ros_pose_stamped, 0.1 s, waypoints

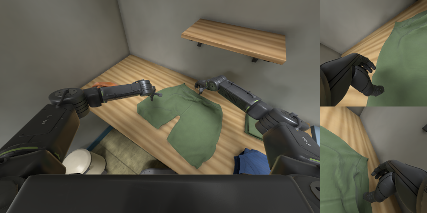R 655 -270 82, 8 2 -100, 97 21 9, 46, tips 13 10 105, 17 69 105, 3 69 105, -11 69 102, -24 71 92. L 596 49 83, 0 0 -100, -99 14 0, 46, tips 13 -10 104, 18 -68 105, 3 -69 106, -10 -69 102, -23 -70 92. Base. Head 0 55. Camera 126 -2 642, 57 0 -82, 0 -100 0
right_pose: {position: {x: 0.6546, y: -0.2696, z: 0.0818}, orientation: {x: 0.627, y: 0.778, z: 0.033, w: 0.026}}
right_gripper: {position: 0.0461}
right_thumb: {thumb_x: 0.0125, thumb_y: 0.0101, thumb_z: 0.1045}
right_index: {index_x: 0.0175, index_y: 0.0688, index_z: 0.1051}
right_middle: {middle_x: 0.0032, middle_y: 0.0689, middle_z: 0.1052}
right_ring: {ring_x: -0.0107, ring_y: 0.0686, ring_z: 0.1017}
right_little: {little_x: -0.0235, little_y: 0.0713, little_z: 0.0921}
left_pose: {position: {x: 0.5961, y: 0.0488, z: 0.0829}, orientation: {x: -0.656, y: 0.755, z: -0.001, w: 0.001}}
left_gripper: {position: 0.0457}
left_thumb: {thumb_x: 0.0125, thumb_y: -0.0102, thumb_z: 0.1043}
left_index: {index_x: 0.0178, index_y: -0.0683, index_z: 0.1052}
left_middle: {middle_x: 0.0029, middle_y: -0.0688, middle_z: 0.1056}
left_ring: {ring_x: -0.0102, ring_y: -0.0687, ring_z: 0.1019}
left_little: {little_x: -0.0233, little_y: -0.0703, little_z: 0.0920}
base: {forward: 0.0000, left: 0.0000, turn_left: 0.000}
head: {pan: 0.001, tilt: 0.962}

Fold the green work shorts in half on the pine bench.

right_pose: {position: {x: 0.6550, y: -0.2690, z: 0.0816}, orientation: {x: 0.627, y: 0.778, z: 0.034, w: 0.026}}
right_gripper: {position: 0.0460}
right_thumb: {thumb_x: 0.0126, thumb_y: 0.0094, thumb_z: 0.1046}
right_index: {index_x: 0.0180, index_y: 0.0690, index_z: 0.1055}
right_middle: {middle_x: 0.0035, middle_y: 0.0694, middle_z: 0.1050}
right_little: {little_x: -0.0239, little_y: 0.0711, little_z: 0.0918}
left_pose: {position: {x: 0.5966, y: 0.0495, z: 0.0825}, orientation: {x: -0.651, y: 0.759, z: -0.002, w: -0.001}}
left_gripper: {position: 0.0458}
left_thumb: {thumb_x: 0.0127, thumb_y: -0.0096, thumb_z: 0.1043}
left_index: {index_x: 0.0178, index_y: -0.0684, index_z: 0.1052}
left_middle: {middle_x: 0.0030, middle_y: -0.0689, middle_z: 0.1056}
left_ring: {ring_x: -0.0102, ring_y: -0.0689, ring_z: 0.1019}
left_little: {little_x: -0.0233, little_y: -0.0705, little_z: 0.0920}
base: {forward: 0.0151, left: -0.0527, turn_left: 0.156}
